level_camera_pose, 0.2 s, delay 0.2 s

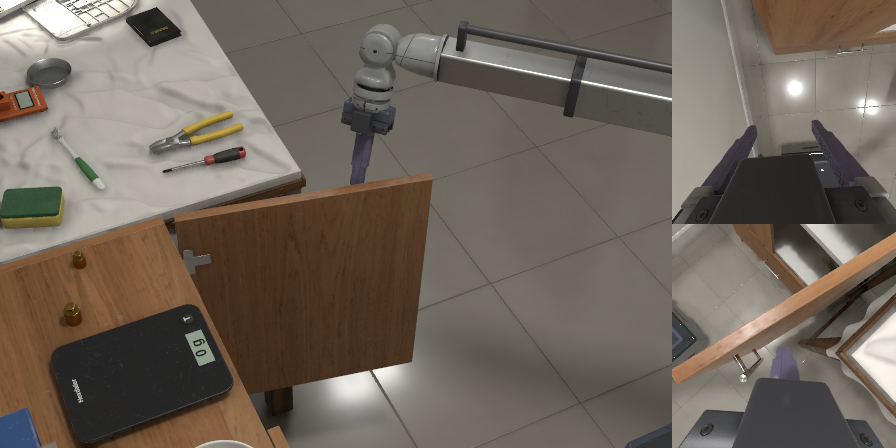R 54 1186 1269, -13 94 -32, -92 0 39, 0. L 294 1200 479, 0 100 0, -42 0 91, 80. Camera 1956, 1 72 70, 100 -1 0
R513796567487594468408500539000 L573800370500600500458500591080

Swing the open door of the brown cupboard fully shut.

R514797567487594468408500539000 L573801370500600500458500591080
